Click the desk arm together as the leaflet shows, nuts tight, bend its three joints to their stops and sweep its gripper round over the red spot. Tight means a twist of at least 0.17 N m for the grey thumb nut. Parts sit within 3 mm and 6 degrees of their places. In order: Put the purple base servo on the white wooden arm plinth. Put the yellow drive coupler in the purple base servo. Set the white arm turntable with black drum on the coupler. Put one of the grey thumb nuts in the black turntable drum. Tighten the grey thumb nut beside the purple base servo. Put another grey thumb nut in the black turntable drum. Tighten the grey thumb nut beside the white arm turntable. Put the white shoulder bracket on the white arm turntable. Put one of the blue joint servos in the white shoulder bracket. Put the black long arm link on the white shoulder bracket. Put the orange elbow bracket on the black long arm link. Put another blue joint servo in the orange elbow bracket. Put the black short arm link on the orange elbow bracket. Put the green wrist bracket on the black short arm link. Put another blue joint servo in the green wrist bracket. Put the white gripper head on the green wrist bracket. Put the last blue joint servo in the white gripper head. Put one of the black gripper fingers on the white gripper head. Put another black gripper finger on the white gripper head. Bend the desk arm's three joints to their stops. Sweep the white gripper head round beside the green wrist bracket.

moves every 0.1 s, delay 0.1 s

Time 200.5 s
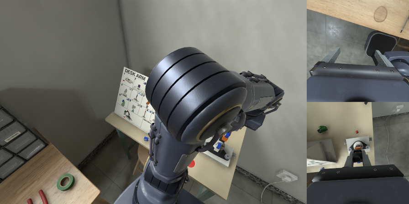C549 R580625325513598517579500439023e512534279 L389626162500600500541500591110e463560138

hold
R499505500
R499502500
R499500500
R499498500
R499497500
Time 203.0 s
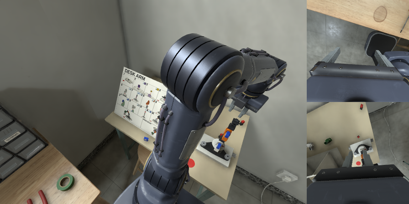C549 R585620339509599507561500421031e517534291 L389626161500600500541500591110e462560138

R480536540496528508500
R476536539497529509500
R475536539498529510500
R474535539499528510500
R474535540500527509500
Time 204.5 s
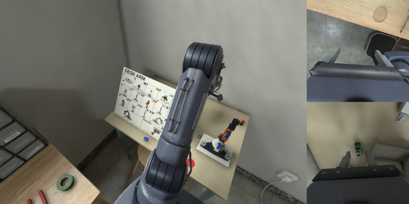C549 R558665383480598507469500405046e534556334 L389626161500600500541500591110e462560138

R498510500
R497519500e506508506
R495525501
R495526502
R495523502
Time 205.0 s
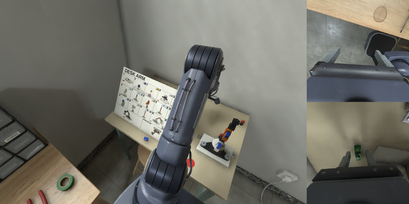C549 R557674383480598506469500405046e536559336 L389625161500600500541500591110e462560138

R496517501
R498509500
hold
hold
R500499499500499499460
R500500499500499499460
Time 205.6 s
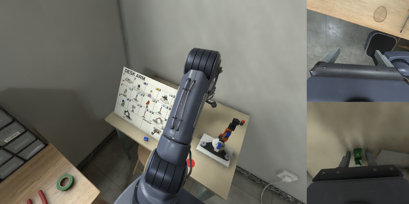C549 R556680384480598507469500405046e537563340 L389625161500600500541500591110e462560138

R500500500500500500460
hold
R500499500500500500465
hold
hold
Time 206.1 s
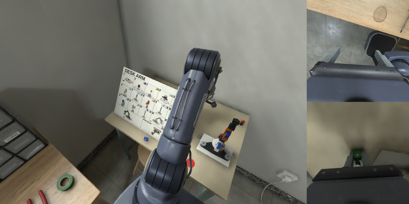C549 R556680384480598506470500405023e537563340 L389625161500600500541500591110e462560138

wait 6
R500499498
hold
hold
hold
R501480497500499500500
R504459493501496500500
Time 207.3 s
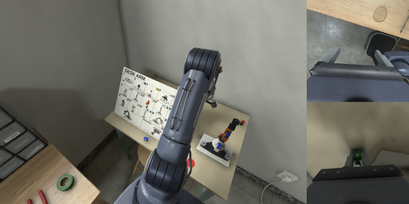C549 R556680384480598506470500405023e537562340 L389625161500600500541500591110e462560138

R509448485501489500500
R513448478499482500500
R516446474499477500500
R517445472499473500500
R518447471500470501500
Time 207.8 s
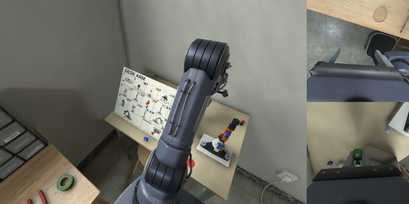C549 R561654375480598502493501400023e533549326 L389625161500600500541500591110e462560138

R518448472500469501500
R518448472499468500500
R518446472499468499500
R518447473499470500500
R519447472499472500500
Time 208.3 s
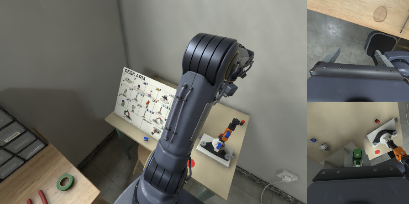C549 R571626360482598491548501412023e529542313 L389625161500600500541500591110e462560138

R518452474499477500500
R516457476500481500500
R512476482500488500500
R508493488499494500500
R504502494499498500500
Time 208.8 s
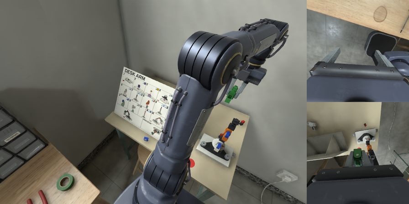C549 R579603347487598485578501437023e526539307 L389626161500600500541500591110e463560138

hold
hold
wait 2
R500500501
hold
R500500501
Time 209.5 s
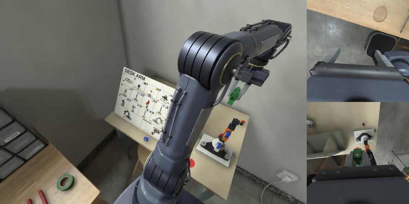C549 R580603346487598484579500439023e527539307 L389626161500600500541500591110e462560138

hold
hold
hold
R499501488
R499502476
R499502470
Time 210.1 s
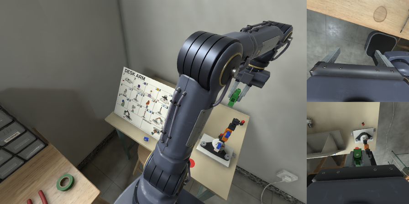C549 R580604342487598484579500439023e526539306 L389625161500600500541500591110e462560138

R499503469
R499504470
R499505472
R499509478
R499513486
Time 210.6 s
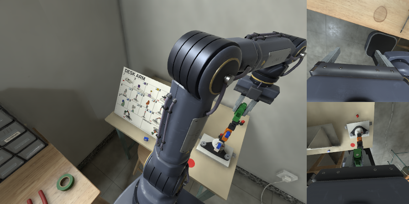C549 R580606327487598484579501439023e521536299 L389626161500600500541500591110e462560138

R500511493
R500506498
R500504501
R500504501
R500503501
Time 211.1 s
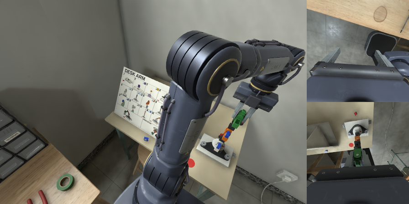C549 R580611324487598484579501439023e520536298 L389626161500600500541500591110e462560138

R500503500
hold
hold
hold
R499504500
R499507501
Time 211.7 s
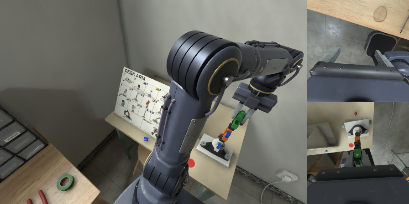C549 R580612324487598484579501439023e520536299 L389626161500600500541500591110e462560138

R499508501
R500507500
R500508500
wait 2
R499504500
R499502500
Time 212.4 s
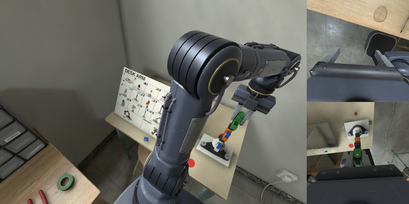C549 R580614324487598484579500439023e521536299 L389626162500600500541500591110e463560138

R499500500
R499498500
R499497500
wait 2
R500497500500500500510
R500497500500500500508
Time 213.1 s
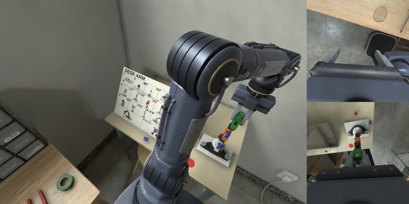C549 R579614324487598484579500439023e520536298 L389625161500600500541500591110e462560138

hold
hold
hold
hold
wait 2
R502481504
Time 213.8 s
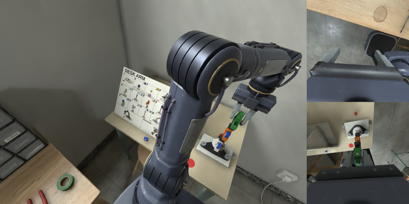C549 R580613324487598484579500439031e520536298 L389626161500600500541500591110e462560138

R505464510
R508468524500499500500
R509484539501498500503
R507504550501497500500
R503520550501496499500
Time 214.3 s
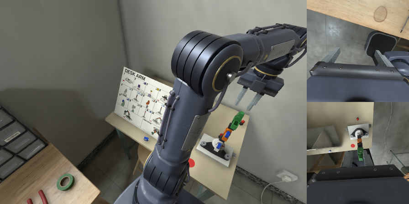C549 R583601334488598484580501440031e524537303 L389626161500600500541500591110e463560138

R495527549502496498500
R487528547503495498500
R481529545503495499500
R477531544503494499500e507507513
R475530542503494498500
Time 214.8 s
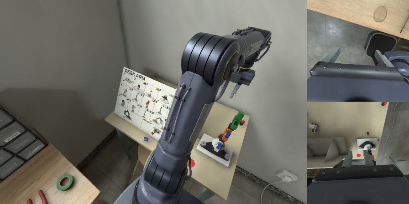C549 R579614360491599486585501447034e529542314 L389625161500600500541500591110e462560138

R474529541503494498500
R471529541503494499500
R471529539503494499500
R471529540504494498500
R472528539504494498500
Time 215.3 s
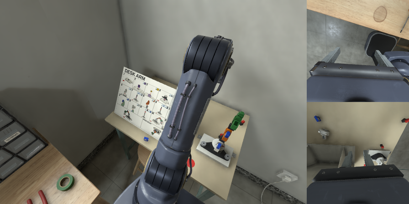C549 R564631382495599490590500457034e532547323 L389626161500600500541500591110e462560138

R471528538503494499500
R471529539503494499500
R471529539503495499500
R471528538503495499500
R471528538503495499500
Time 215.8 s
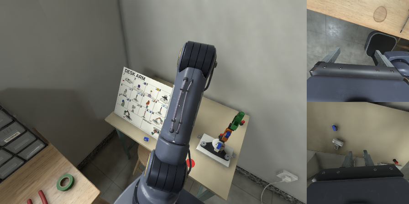C549 R549647404498600495594500467034e530558337 L389626161500600500541500591110e463560138

R472529538503495499500
R473530536503496500500
R475530532503497500500
R483529522502498500500
R492525512
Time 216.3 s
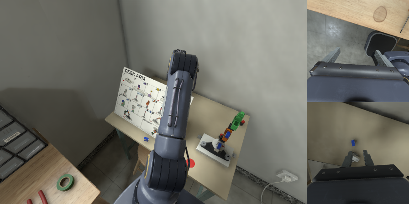C549 R534663424499600499597500475034e525574352 L389626161500600500541500591110e463560137

R498515504
hold
hold
hold
hold
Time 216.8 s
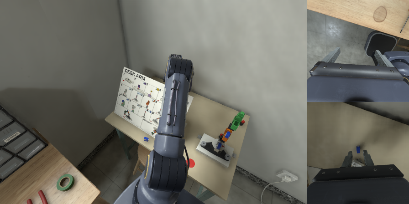C549 R532670427499600500597501475034e524580356 L389626161500600500541500591110e463560137

R500499500
R500504500
R501513499500500499500
R502518498
R501517499
R500510500
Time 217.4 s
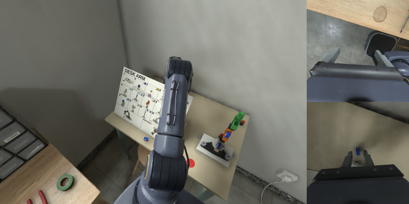C549 R532675427500600500597500475034e524582357 L389626161500600500541500591110e463560137

R500504500
hold
R500499499500500500466
hold
hold
hold
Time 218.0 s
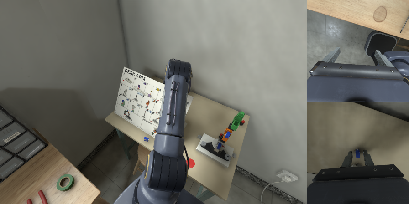C549 R532678427500600500597500475034e524583358 L389626161500600500541500591110e463560137

hold
hold
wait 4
R501499498
hold
hold
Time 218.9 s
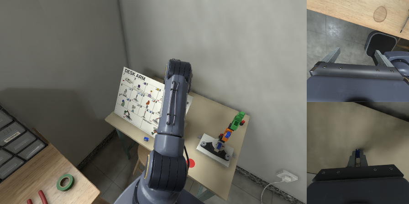C549 R532678427500600500597500475011e524583358 L389626161500600500541500591110e463560137

hold
R502481494
R504464488500501500500
R508457475500502500500e508461475
R512460464500503500500
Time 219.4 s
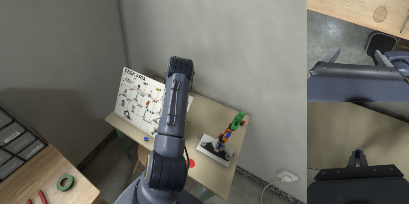C549 R533671424500600500597500475011e524577354 L389625161500600500541500591110e463560137

R516462457500504500500
R516464455500505500500
R516465455499506500500
R516466455499506501500
R517466455499506501500
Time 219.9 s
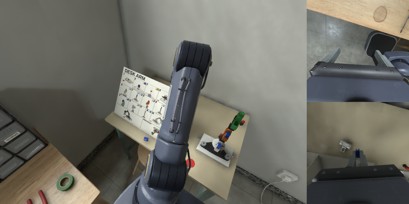C549 R540651403501600501595500467011e528554335 L389625161500600500541500591110e463560138

R516466455499506500500
R516465454499507500500
R516465454499507500500
R516466456499506500500
R517466456499506500500
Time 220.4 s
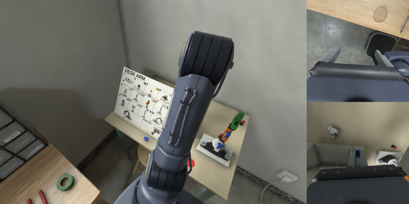C549 R549632379500600501590500456011e527540311 L389625161500600500541500591110e463560138

R517466455500507500500
R516466456500507500500
R516466456499506500500
R516466456499505500500
R517466456499505500500
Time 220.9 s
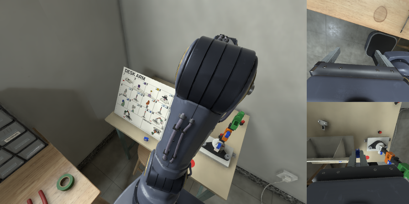C549 R557614355500600501584500446011e522534289 L389626161500600500541500591110e463560138

R516467457499505500500e485499474
R516471459499504500500
R514476463500503500500
R510490474500502500500
R506504485
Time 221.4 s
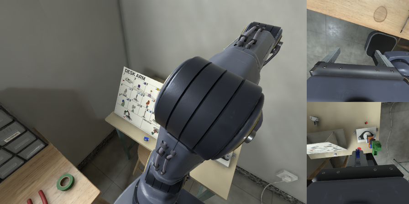C549 R566598332500600501580500440011e514534273 L389626161500600500541500591110e463560138

R503507494499501500500
hold
hold
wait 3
R500500502
hold
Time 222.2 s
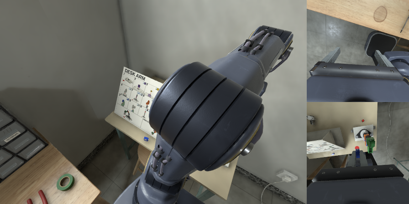C549 R567599328500600500579500439011e513534272 L389626161500600500541500591110e463560138

hold
hold
R506502492
R513503484
R515503480
